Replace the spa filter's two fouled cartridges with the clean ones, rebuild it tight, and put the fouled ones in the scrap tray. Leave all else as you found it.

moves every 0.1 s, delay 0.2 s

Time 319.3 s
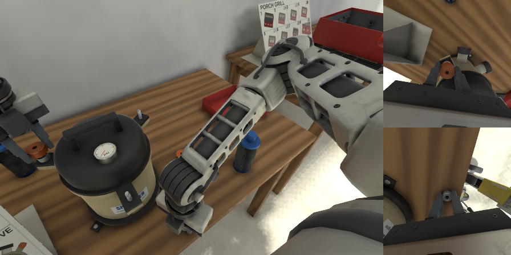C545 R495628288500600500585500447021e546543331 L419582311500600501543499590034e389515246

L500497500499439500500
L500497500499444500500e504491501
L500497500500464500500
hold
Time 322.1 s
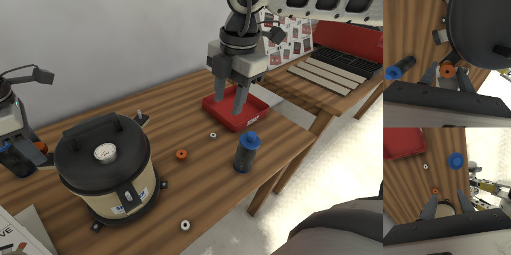C545 R520569334499600500558500419048e590518315 L419582311500600500552500415048e388520246

L500501500500561500500
L501500500500561500500
L500500499500560500500e500503501
L500500500500560500500
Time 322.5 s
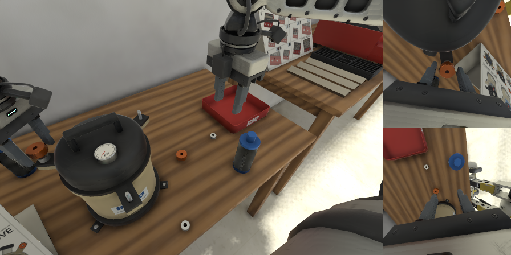C545 R520569334500600500558500419048e590518316 L419582311500600500466500406048e387521246

L500500500500561500500
L500501500500561500500e499503499
L500500500500547500500
L500500500500523500500
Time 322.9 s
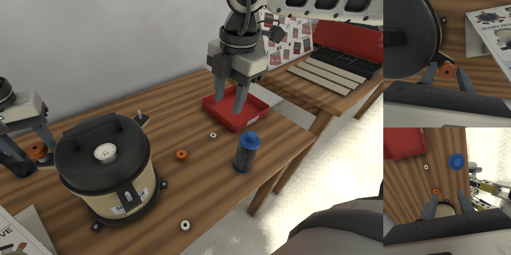C545 R520569334500600500558500419048e590518316 L419582311500600500405500468048e387523246

hold
hold
L500500500500500500500
hold
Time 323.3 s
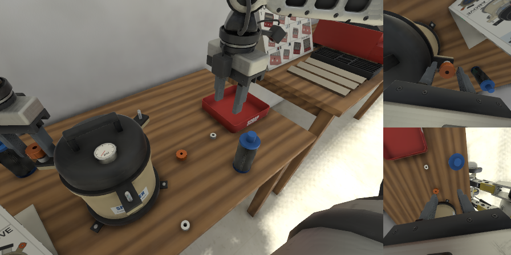C545 R520569334500600500558500419048e590518316 L419582311500600500400500499048e387524246

hold
L500500500500500500460
L500500500500500500460
L500500500500500500460
